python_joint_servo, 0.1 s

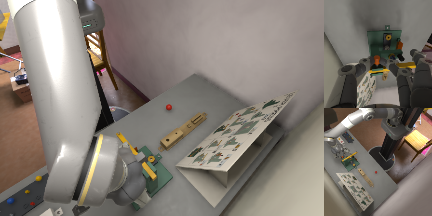R joints 0 62 -16 70 8 74 134, 694 -48 181, -14 22 -97, -99 -1 14, 10, tips 0 -21 176, 30 95 176, 0 13 178, -30 95 176. Torso joints 913. Camera 860 -81 667, -51 39 -76, 61 79 0
arm.servo_j([-0.006, 1.077, -0.287, 1.224, 0.147, 1.292, 2.343])
arm.gripper.move(0.010)
arm.move_thumb(0.000, -0.021, 0.176)
arm.move_index(0.030, 0.095, 0.176)
arm.move_middle(0.000, 0.013, 0.178)
arm.move_ring(-0.030, 0.095, 0.176)
torso.move(0.913)

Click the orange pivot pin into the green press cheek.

arm.servo_j([-0.022, 1.073, -0.285, 1.235, 0.156, 1.284, 2.356])
arm.gripper.move(0.000)
arm.move_thumb(0.000, -0.002, 0.168)
arm.move_middle(0.000, -0.014, 0.163)
arm.move_ring(-0.030, 0.096, 0.176)
